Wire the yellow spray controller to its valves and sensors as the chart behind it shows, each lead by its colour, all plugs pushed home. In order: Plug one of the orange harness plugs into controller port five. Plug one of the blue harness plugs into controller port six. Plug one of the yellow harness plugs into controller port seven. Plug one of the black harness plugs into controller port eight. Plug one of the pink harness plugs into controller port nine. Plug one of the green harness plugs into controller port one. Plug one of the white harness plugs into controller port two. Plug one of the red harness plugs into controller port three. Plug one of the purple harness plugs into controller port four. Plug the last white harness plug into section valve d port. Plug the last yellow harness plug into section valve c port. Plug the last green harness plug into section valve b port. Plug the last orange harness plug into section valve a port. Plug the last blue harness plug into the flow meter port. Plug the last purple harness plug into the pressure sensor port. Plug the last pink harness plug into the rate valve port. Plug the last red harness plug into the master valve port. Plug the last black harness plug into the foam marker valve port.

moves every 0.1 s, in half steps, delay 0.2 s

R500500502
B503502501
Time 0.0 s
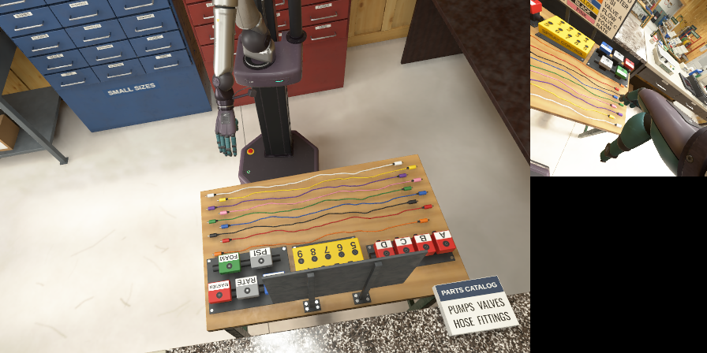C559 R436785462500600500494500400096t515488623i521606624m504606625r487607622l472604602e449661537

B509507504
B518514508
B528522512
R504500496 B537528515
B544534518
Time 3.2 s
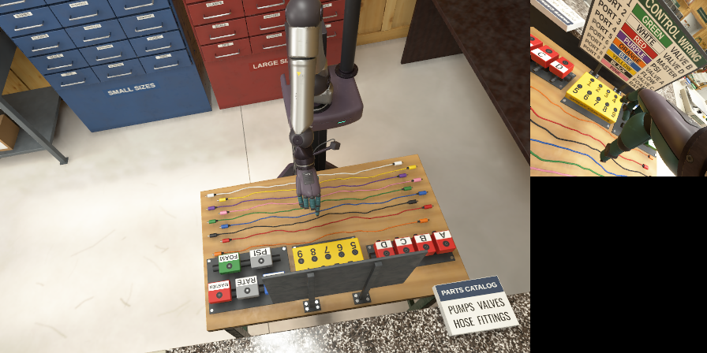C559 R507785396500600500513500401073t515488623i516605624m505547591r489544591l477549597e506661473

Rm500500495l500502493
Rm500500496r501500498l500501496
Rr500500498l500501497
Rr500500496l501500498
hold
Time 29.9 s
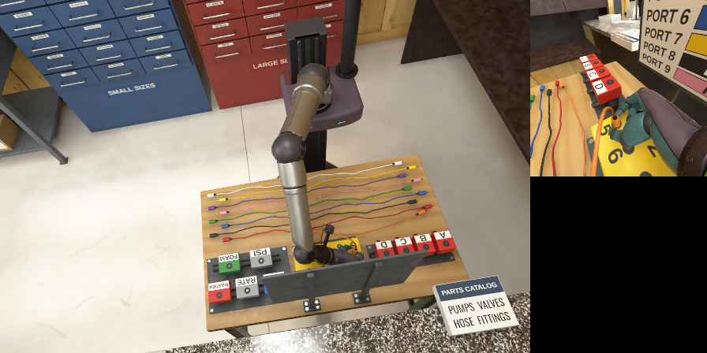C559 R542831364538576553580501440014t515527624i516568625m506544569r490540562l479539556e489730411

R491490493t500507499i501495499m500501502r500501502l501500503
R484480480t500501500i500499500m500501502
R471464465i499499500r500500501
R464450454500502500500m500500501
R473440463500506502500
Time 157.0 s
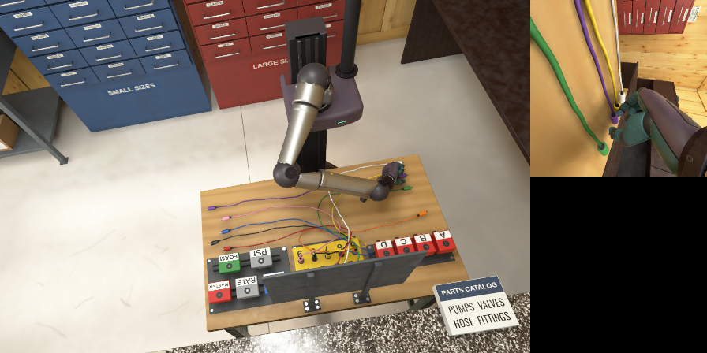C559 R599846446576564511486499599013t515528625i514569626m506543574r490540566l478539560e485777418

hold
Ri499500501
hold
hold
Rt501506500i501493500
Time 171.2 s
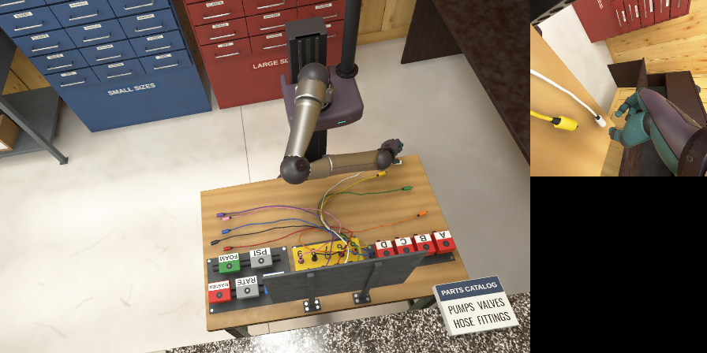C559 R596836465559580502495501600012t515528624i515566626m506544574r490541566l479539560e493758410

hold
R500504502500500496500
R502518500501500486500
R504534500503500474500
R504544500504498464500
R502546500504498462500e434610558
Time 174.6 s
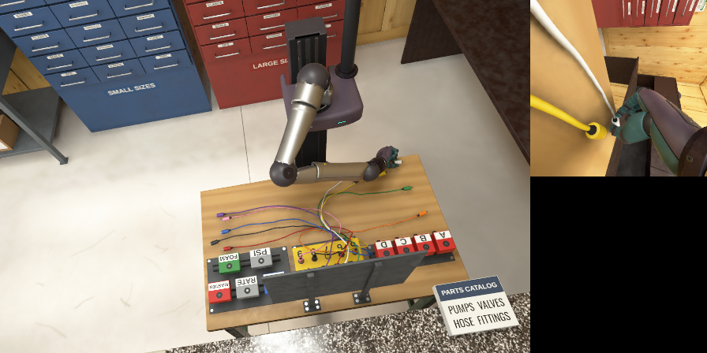C559 R597847466577564505494500600004t515533625i515561627m506544574r490541566l479539560e482778419

Rm500500497
Rm500500497r500500497l501501497
Rm500500497
Rm500500497r500500497l500500498
Rm500500497r499500497l500500498
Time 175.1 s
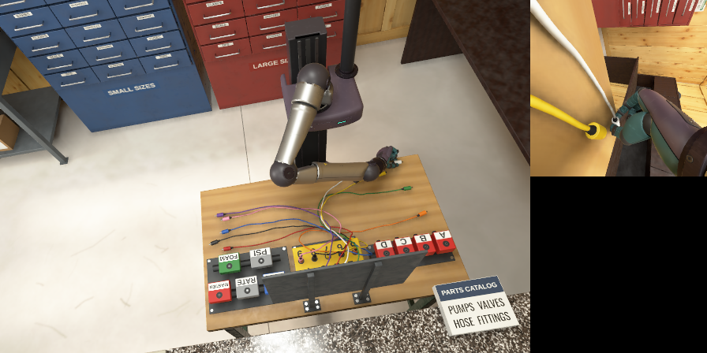C559 R597847466577564505494500600003t515534624i516559626m506544569r491541561l479540555e482778419

hold
Rm500500497r500501497l500501498
R498498498500500500500
R497478492500496496500m500500497r500501498l500501498
R494454481501486490500
R488428461502466482500t501511497i502487496m500501498r499501499l500501499
R482418438505444474500t500507498i501492497
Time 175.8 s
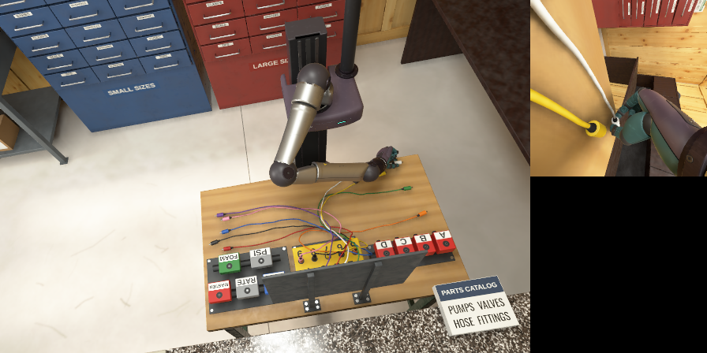C559 R597845465578562507492500600003t515534624i516559626m506544564r490541557l478541552e481777419

R480418418506426477500t501509498i502490497r500502499
R479424407508416483500t501511497i502489496
R481432406505412494500t501513496i502487496
R485438406498412504500t501514495i502486495
R489444410489412511500t501515495i502485495
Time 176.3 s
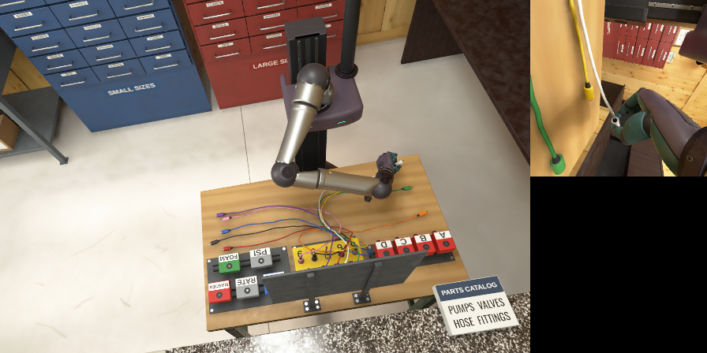C559 R593830451573552544448500585004t515533624i516559626m506545563r490543556l478542551e488775416

R492448415480414516500
R494452423472418519500
R493456427464420521500t502514496e646392486
R493460433456424520500e637366497
R492462437450426517500e631344513
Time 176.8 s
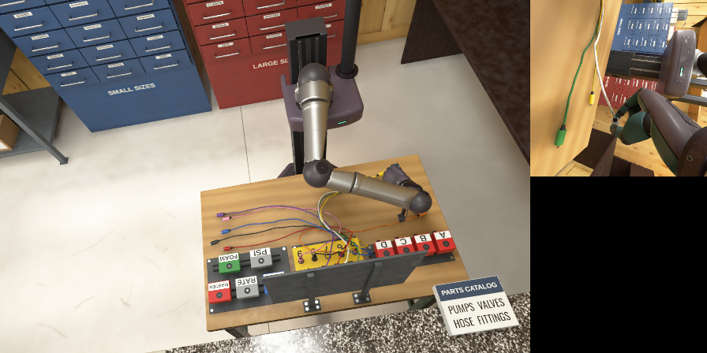C559 R589820435533565568410501543003t515534624i516559626m506545563r490543556l478542551e516758408

R492464441443428512500e614334527
R490464443439432506500e591344537
R485468444436434500500e559366538
R483470446434438496500
R481474450433440489500
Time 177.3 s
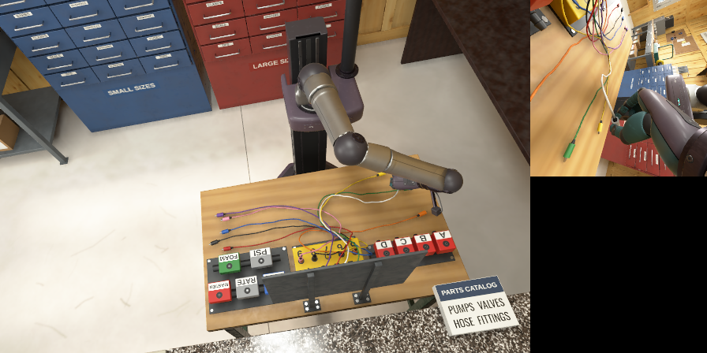C559 R586815422498589546400500496003t515534624i516559626m506545563r490543556l478542551e537728412

R481476452431442483500
R478478454432444477500
R474480453432448471500
R473484451433450467500
R473486449435452461500
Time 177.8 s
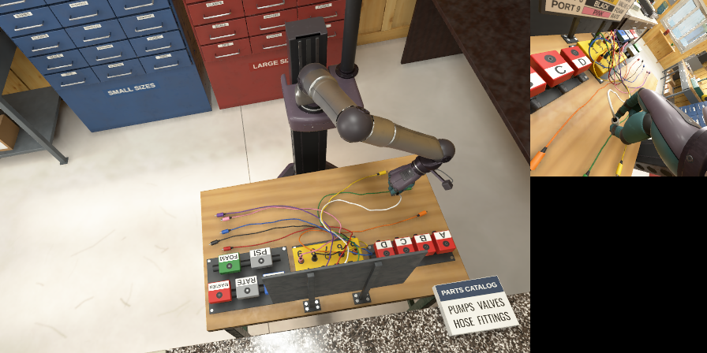C559 R583811410500600500410500457003t516534624i516559626m506545563r490543556l478542551e535709418

R471488449436454456500e450452515
R469488445440456452500e443468506
R466490432450462455500e434484498
R464488412460470460500
R459490383474482473500
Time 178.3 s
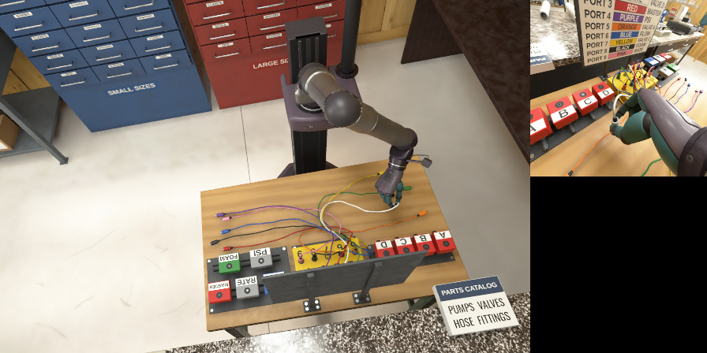C559 R578808397533587463427499431003t516534624i516559626m506545563r490543556l478542551e525699421

R455492361
R452500351
R456512357i503484494
R463528386
R474540421e478546474
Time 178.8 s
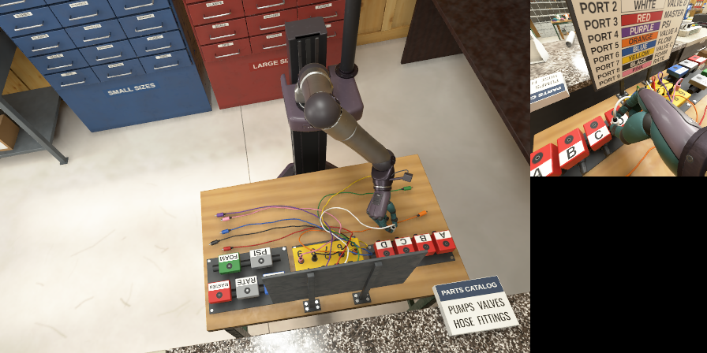C559 R571808371546578458433499426003t516534624i516559626m506545563r490543556l478542551e513699420

R484544456e488548475
R490540481500500500500e496540480
R494526495t501512496i502486495
Rt500508498i501490497
Rt500506498i501492497r500500501
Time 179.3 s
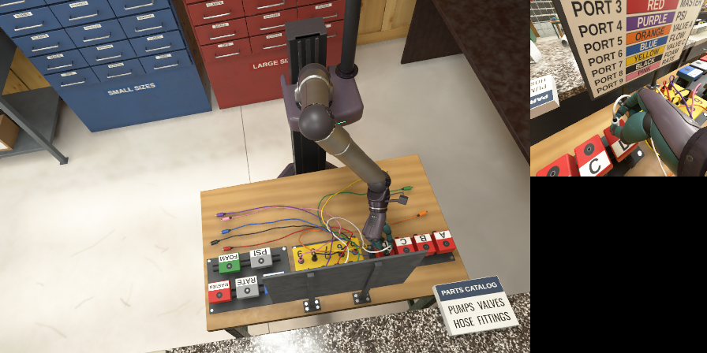C559 R568816360546578458433499426004t516534624i516559626m506545563r490543556l478542551e510707416

Rt500507498i501492498m500499501r500499501l500500501
Rr500499502
Rm500499502l501499501
hold
hold
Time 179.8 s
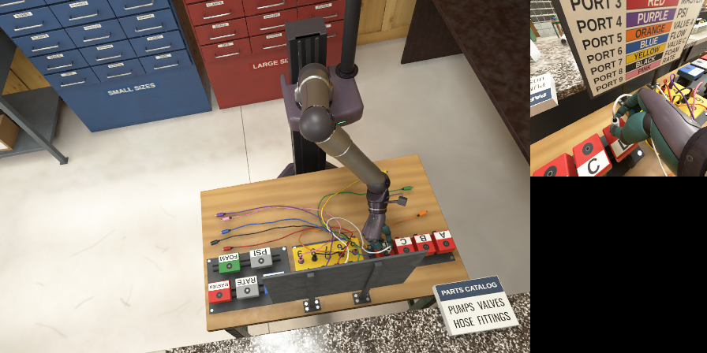C559 R568816360546578458433499426004t515533624i516559626m506544565r490542558l479541552e510707415

R500496500
hold
hold
R498498502
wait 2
R498502502496500498500
R498504502494500497500
R498508504494500497500
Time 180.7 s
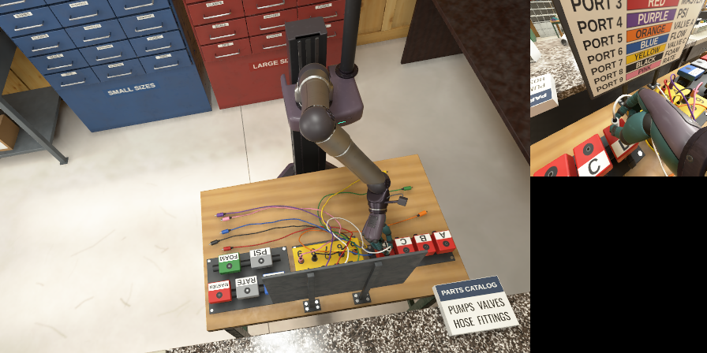C559 R568816360546578457433499426004t515533624i516559626m506544565r490542558l479541552e510707415

R498508502
R498508502
R498508502
R498508502
R498510502
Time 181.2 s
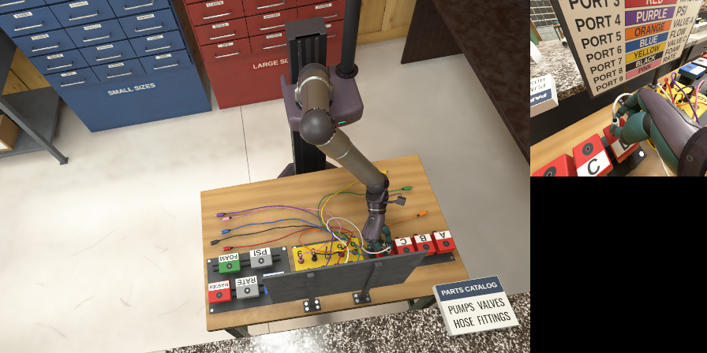C559 R568818360547576456433498426004t515533624i516559626m506544565r490542558l479541552e510710414

R498510504
R498508504
hold
Rt500509498i501490497
R498504502t500510497i501489496m500501499r499500499
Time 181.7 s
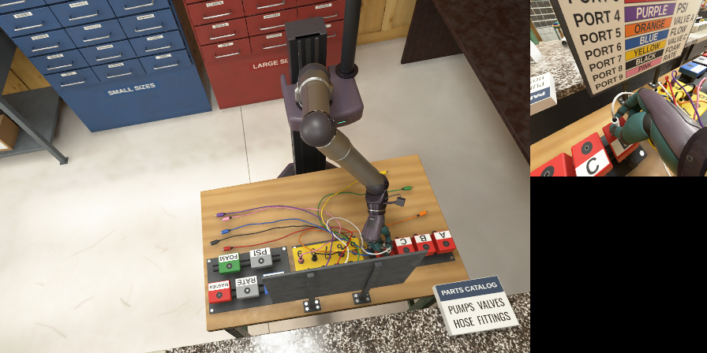C559 R568819360547576455433498426004t516533624i516559626m506544565r490542558l479541552e511711414

Rt501512497i502488496m500501498l500501499
Rt500513496i502486495r500501498
Rt500515496i502485495
R498504504t501523491i504477490
R498508504t502531487i506470485
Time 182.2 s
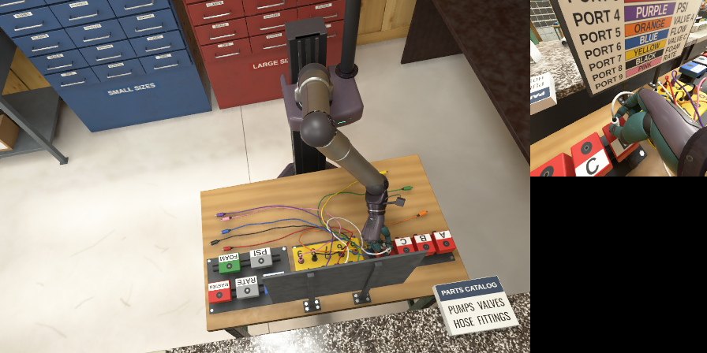C559 R568819360547576455433498426004t516533624i516558626m506545563r490543556l478542551e511711414

R497512506t502531486
R497514506i505469484
R497518506
R497520506
R497522506
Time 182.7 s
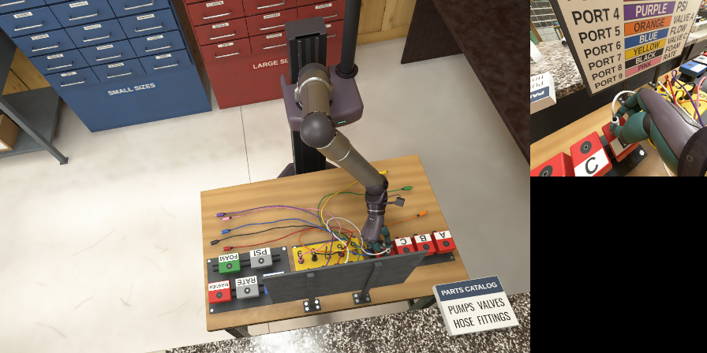C559 R568820360547576455433497426002t517534624i516558626m506545563r490543556l478542551e511712413

R499524506
R499522506
hold
hold
R500508504t499523491i503475489
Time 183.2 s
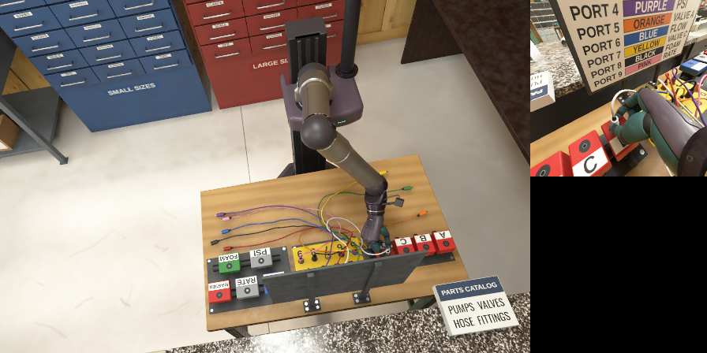C559 R568822361547576454433497426002t518535624i517558626m506545563r490543556l478542551e511713413

R500502504t500508498i501491497
R500498504t500499500i499501500
R500494502t500497500i499503500
Rt500495500i499505500
Rt498492500i499508499m500498503r500498503l500499501
